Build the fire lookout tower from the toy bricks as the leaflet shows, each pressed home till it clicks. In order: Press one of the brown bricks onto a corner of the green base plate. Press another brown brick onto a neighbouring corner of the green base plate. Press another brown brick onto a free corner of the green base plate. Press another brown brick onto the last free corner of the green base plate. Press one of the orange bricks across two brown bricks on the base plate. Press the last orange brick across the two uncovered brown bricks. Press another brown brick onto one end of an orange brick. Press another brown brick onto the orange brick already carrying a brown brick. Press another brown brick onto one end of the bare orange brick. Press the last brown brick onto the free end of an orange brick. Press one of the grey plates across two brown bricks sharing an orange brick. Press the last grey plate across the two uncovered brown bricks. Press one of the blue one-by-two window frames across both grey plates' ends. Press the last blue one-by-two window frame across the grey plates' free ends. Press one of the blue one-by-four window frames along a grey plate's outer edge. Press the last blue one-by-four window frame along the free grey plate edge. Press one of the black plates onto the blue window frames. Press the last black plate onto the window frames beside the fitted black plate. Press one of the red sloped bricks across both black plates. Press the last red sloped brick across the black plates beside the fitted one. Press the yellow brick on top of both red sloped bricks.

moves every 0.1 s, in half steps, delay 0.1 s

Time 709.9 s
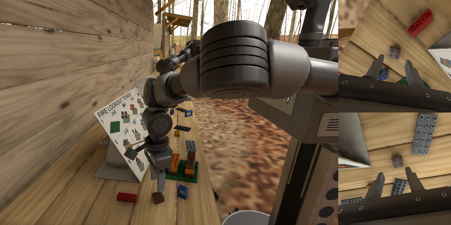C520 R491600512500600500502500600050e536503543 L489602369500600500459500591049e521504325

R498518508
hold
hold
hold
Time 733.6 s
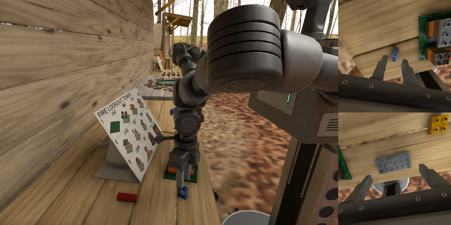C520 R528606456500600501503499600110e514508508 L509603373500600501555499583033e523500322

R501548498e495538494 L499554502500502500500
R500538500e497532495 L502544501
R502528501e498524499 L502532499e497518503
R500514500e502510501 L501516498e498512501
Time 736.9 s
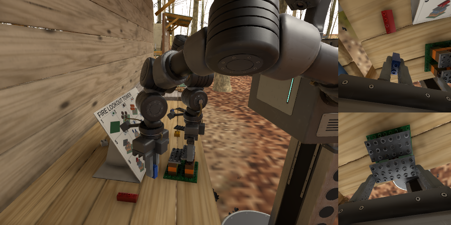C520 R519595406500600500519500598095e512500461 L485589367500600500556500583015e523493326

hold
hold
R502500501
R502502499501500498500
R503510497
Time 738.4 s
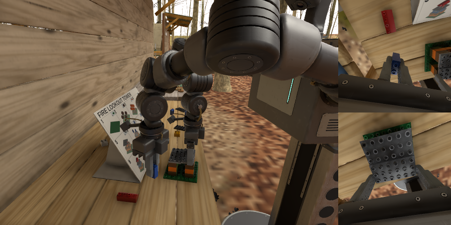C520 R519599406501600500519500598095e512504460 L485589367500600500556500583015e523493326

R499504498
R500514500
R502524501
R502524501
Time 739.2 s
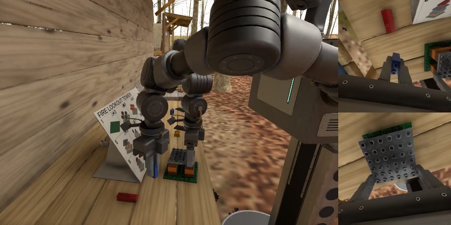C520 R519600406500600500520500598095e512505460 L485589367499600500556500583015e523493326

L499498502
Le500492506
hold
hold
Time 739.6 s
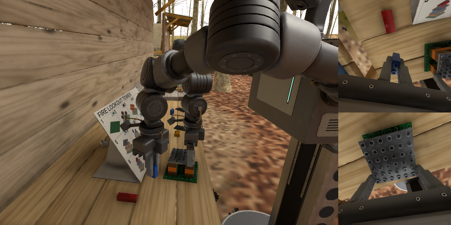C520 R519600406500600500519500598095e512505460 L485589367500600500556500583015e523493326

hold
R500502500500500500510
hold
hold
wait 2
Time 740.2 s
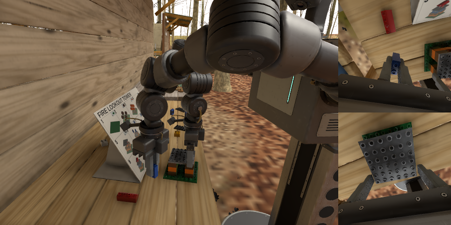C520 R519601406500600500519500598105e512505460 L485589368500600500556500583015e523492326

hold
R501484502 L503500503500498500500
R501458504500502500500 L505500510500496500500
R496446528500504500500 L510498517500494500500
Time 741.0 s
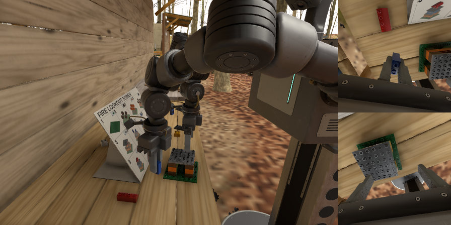C520 R518590420500600500523500597105e512497473 L488588373499600500551500586015e523492328

R491500616501508498500 L521500535500492500500
R492500614501506498500 L520498537501494498500
R491502616500506500500 L522498538501494498500
R491504616502508501500 L522498538500492500500
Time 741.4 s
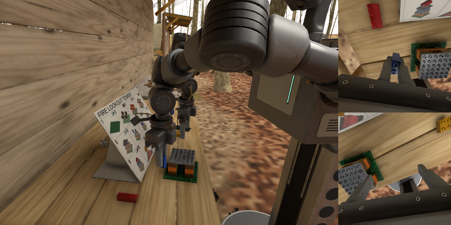C520 R516590444500600500528500596105e513496496 L492588380500600500546500589015e522493332

R489504618502508501500 L522498538500492500500
R489502618500506500500e547502610 L522498538500492500500
R492502614500506500500e553500605 L520498537500494500500
R492502614500508500500e559504598 L522498538500494500500
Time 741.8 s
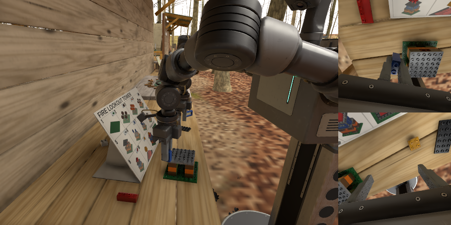C520 R514591467500600499533501595105e521497520 L496588387500600500541500591015e521493336

R489502616502508501500 L522498538500494500500
R489502616502506501500 L522498538500492500500
R491502616500506500500 L520498537500492500500
R491502616500508500500 L522498538500492500500
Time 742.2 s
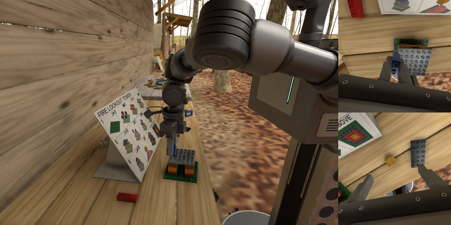C520 R512591491500600500537500593105e534499539 L501587395500600500537500593015e521493342

R489504616502508501500e567512563 L522498538500494500500
R489504616502508501500e562510551 L522498538500494500500
R489502616502506501500e563512550 L521500535500492500500
R491502616500506500500e559516542 L522500538500492500500
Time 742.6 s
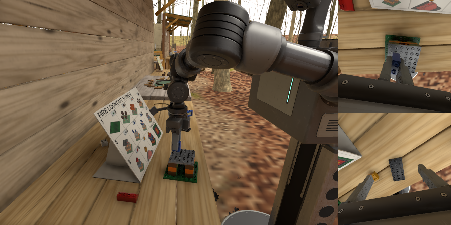C520 R510592515500600500542500591105e548502553 L505587403500600500532500595015e520494348

R492502614500508500500e551514534 L522498538500494500500
R489502616502508501500 L522500538501494498500
R489502616502508501500 L519500535501492498500
R490504614502506501500 L518504532500492500500
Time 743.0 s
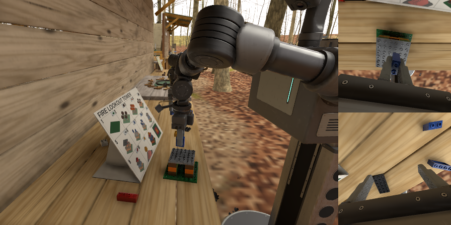C520 R508593538500600499547500588105e559505561 L509587411500600500527500596015e520494354

R490506614502506501500 L516506530502492501500
R488510611501508502500 L514512525500494500500
R489516603501508502500 L510516517500494500500
R491524581502506501500e489502495 L507522510500494500500
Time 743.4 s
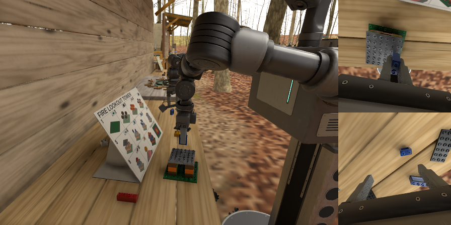C520 R506594561500600499551501586105e564508564 L512589416500600500523500597015e520496360

R493534552502504501500e485506494 L505528506500494500500
R495530526502504501500 L502524501500496500500
hold
hold
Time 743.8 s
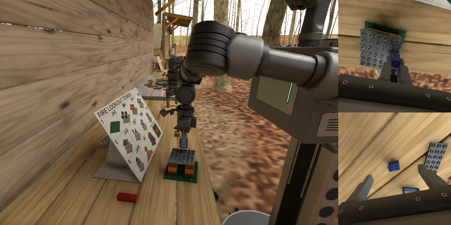C520 R505600571500600499554500584105e562510563 L513594417500600500519500598015e520500362

hold
hold
L500500500
hold
R501512498500500500460 L500502500
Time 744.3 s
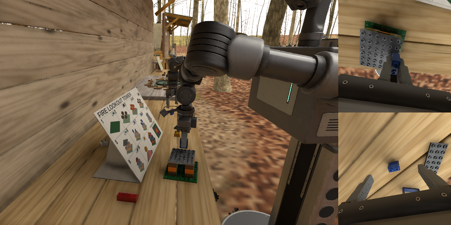C520 R505600571500600500554500584105e562510563 L513593417500600500519500598015e519500362

R499532496500498500460 L501506498
R499548498500498500460e490530497 L501510498
R498554499500500500460e490532497 L501512498
R502550501500500500500e494532498 L498510499
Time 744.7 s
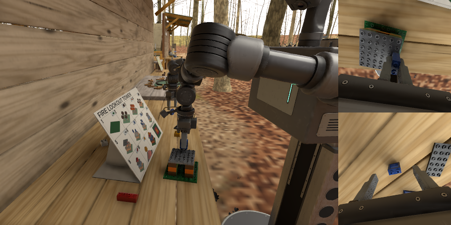C520 R505606570500600500553500585075e560513563 L513595417500600500519500598015e519501362

R501538498e494524498 L499506498
R501522498e498516499
R501510498 L503500497
L504500499
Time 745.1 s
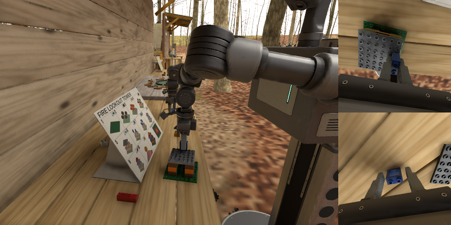C520 R505614570500600500553500585050e559518562 L513596417500600500519500598015e519502362

L503500503
L499502504
L495502503
L496506499
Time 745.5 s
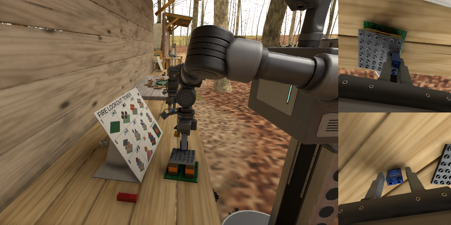C520 R505614570500600500553500585050e559518562 L513596417500600500519500598015e519502362

L499514498
L501516498
L501512498
L501510498
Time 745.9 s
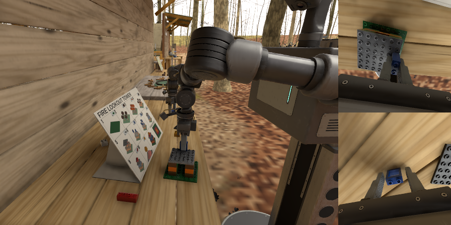C520 R505614570500600500553500585050e559518562 L513597417500600500519500598015e519502362

L501504498
L501502498
hold
hold
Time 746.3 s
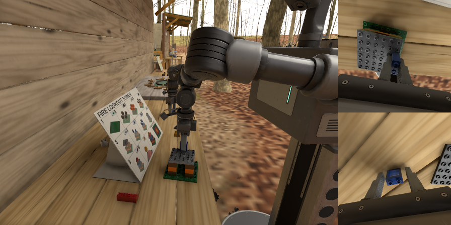C520 R505614570500600500553500585050e559518562 L513597417500600500519500598015e519502362

R500498500500500500460 L501502498500500500510
R500500500500500500460
R500500500500500500460
R500500500500500500460
hold
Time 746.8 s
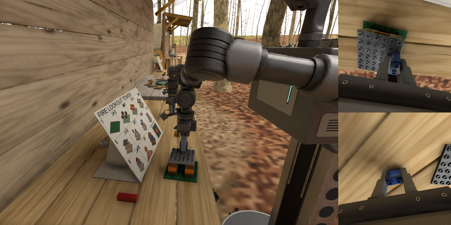C520 R505614570500600500553500585031e559518562 L513597417500600500519500598025e519503362

hold
R501496498 L501496498
R501478490500494500500 L501474498
R501458475500486500500 L501446498e508456494
R502454442500478500500 L502418494e514436489
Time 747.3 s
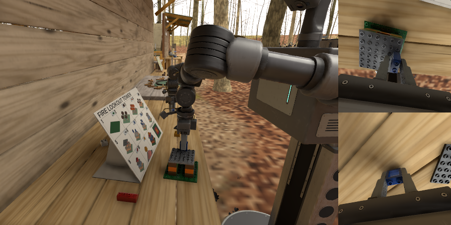C520 R505612569500600500551500586031e560517563 L513594417500600500519500598025e519501361

R503460411500470500500 L505408483e516430475
R504470393500466500500 L508422450e513438448
R501474388500466500500 L511444418e517438422
R502478386500466500500 L517468399e519450408
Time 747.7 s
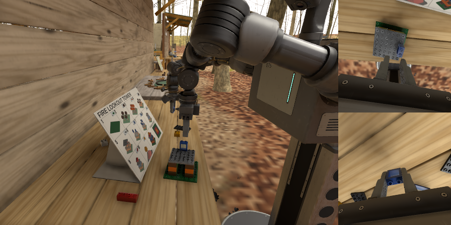C520 R506604552500600500532500595031e561513563 L514578411499600500519500598025e522488356

R502478386500466500500 L519478391e519466399
R505480389499466498500 L519484391e520480397
R503480388498466499500 L519486393
R501480388498466499500 L519486393
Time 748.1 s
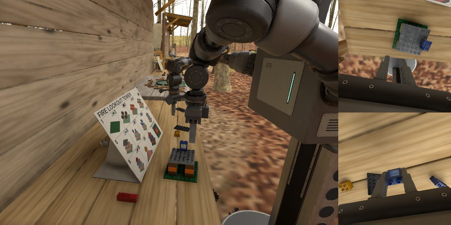C520 R506600529500600500508500600031e555511560 L518573389499600500519500598025e526480335

R503480388498466499500 L519486391
R503482388498466499500e442468450 L517486399
R503482388500466500500e435462437 L516486409
R503480388500466500500e435464431 L513490427
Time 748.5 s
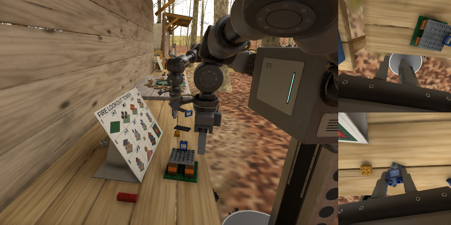C520 R506596506499600500484500599031e544507551 L522570368500600501519500598025e533479314

R504480387500464500500e436474427 L510492445
R503480388498464499500e439478422 L507496469
R503480390498466499500e444478421
R503480390498466499500
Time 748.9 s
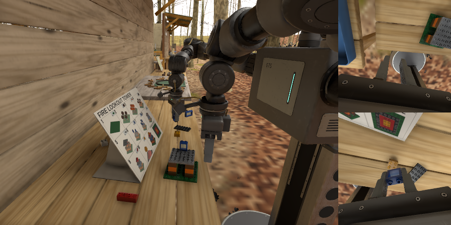C520 R507592484500600500460500592031e531500537 L524569358500600500519500598025e539479303

R501480388500466500500
R504480387500466500500
R503480388500466500500
R503480390500466500500
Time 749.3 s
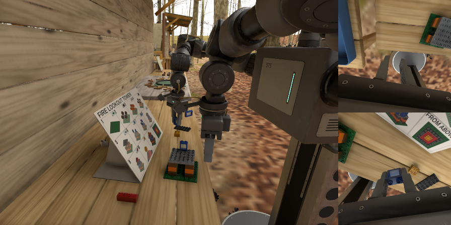C520 R508588461500600500439500580031e521496518 L523569359500600500519500598025e539478303

R503480390498466499500e474478397
R503480388498466499500
R504480387500466500500
R504482387500466500500
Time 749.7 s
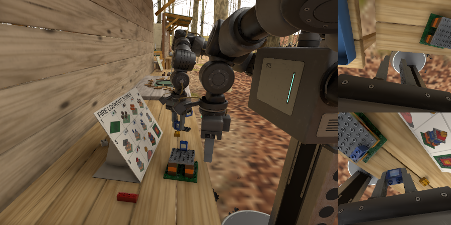C520 R508584438500600500422500563031e515492497 L524569359500600500519500598025e539478303

R503482388498466499500
R503484388498466499500
R503486390499466502500
R504492395499464502500
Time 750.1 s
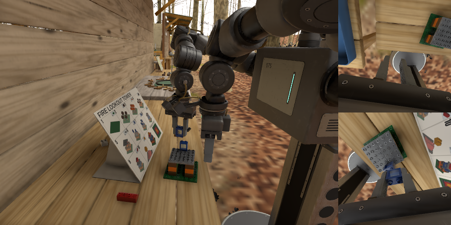C520 R509581416501600500410501543031e513490476 L523569359500600500519500598025e539478303

R503500405499466502500 L500500500
R501516434498472499500
R501528461498480499500
R500522485498490499500
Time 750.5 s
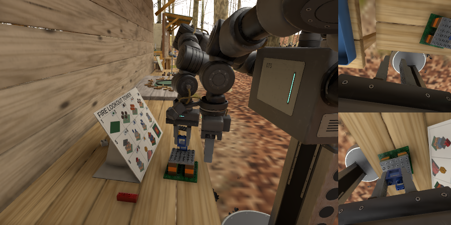C520 R509582399500600500402500522031e516491457 L524569358500600500519500598025e539478303

R501510498500496500500
R499500502
hold
hold
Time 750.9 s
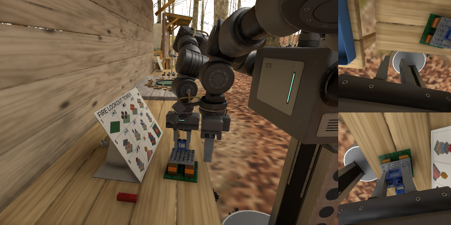C520 R509584398500600500402500519031e516493455 L523569359500600500519500598025e539478303

R499516502e499506498
R499532504e497514497
R501540502500498500500 L500500500
R500538500
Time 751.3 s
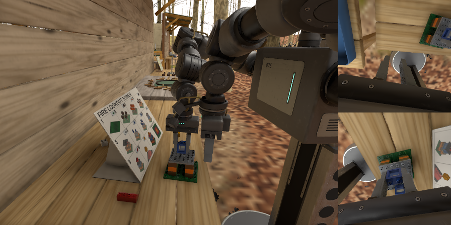C520 R509588398500600500402500519031e516494454 L523569359500600500519500598025e539478303

R502534501
R500526500
R500520500
R500514500
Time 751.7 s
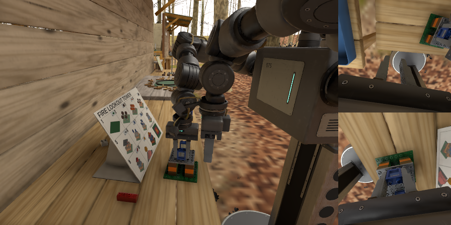C520 R509595398500600500402500518031e515499453 L523569359500600500519500598025e539478303

R499508502
hold
hold
R502500501
hold
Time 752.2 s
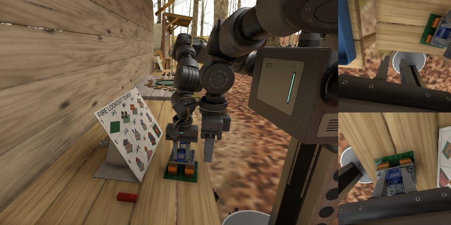C520 R509596398500600500402500518031e514500453 L523569359500600500519500598025e539478303

R502502499
R499502498
R497504497
R498510499
R499516502
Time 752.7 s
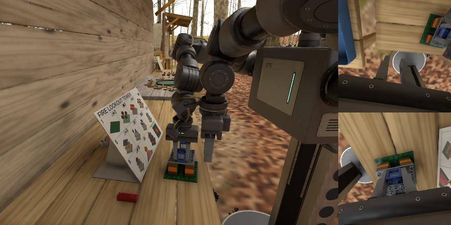C520 R509596398500600500402500518031e514500453 L524569359500600500519500598025e539478303

R501516502
R501512502
R501508502
R501504502
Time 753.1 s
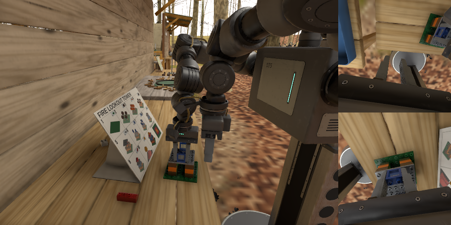C520 R509597398500600500402500518031e514501453 L524569359500600500519500598025e539478303

R501502502
hold
hold
R499502502500500500510
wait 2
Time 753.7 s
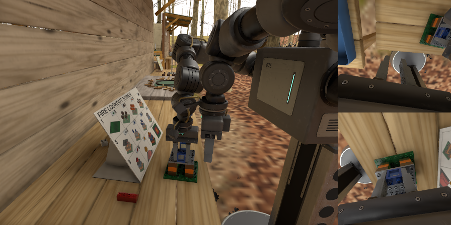C520 R509597398500600500402500518031e514501453 L523569359500600500519500598025e539478303

R500502500
hold
hold
R502486501
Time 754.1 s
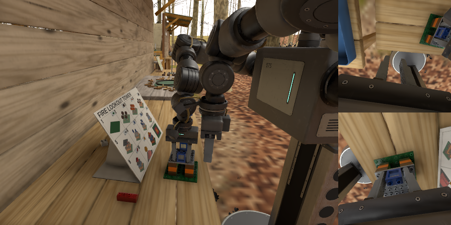C520 R509597398500600500402500518041e514501453 L523569359500600500519500598025e539478303

R502464501
R497438503
R493420510
R481430530
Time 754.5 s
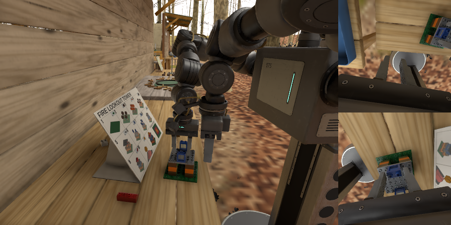C520 R509589399500600500402500518041e515496454 L523569359500600500519500598025e539478303

R460460557
R449494575
R448512577
R458518565
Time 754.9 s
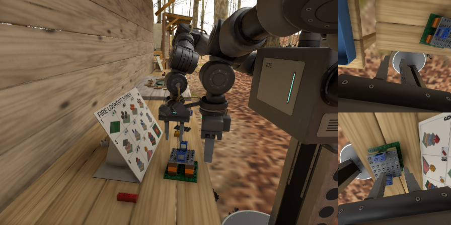C520 R501582410500600500402500518041e515490464 L523569359500600500519500598025e539478303

R467516549
R479512529
R490506512
R497502503
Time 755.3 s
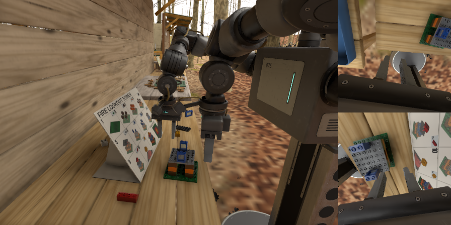C520 R495585419500600500402500518041e513492473 L523569359500600500519500598025e539478303

hold
hold
B501500498
B503500491
B506500482
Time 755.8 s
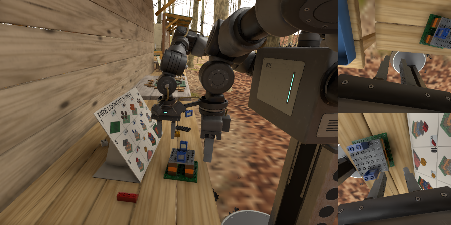C520 R495585419500600500402500518041e513492473 L523569359500600500519500598025e538478303

B510500471
R499502504 L497500503 B513500462
B516499453
R499500504 B518499446
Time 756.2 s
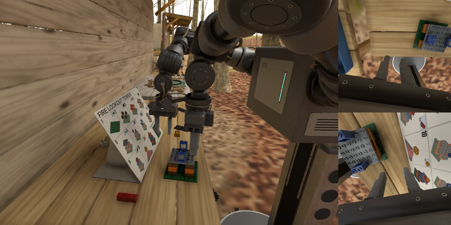C520 R491585431500600500404500527041e514492481 L514569369500600500529500596025e526478310

B521499440
R500500502500502500500 L500500502500502500500 B523499434
R500500502 B524498427
L500500504 B526498422
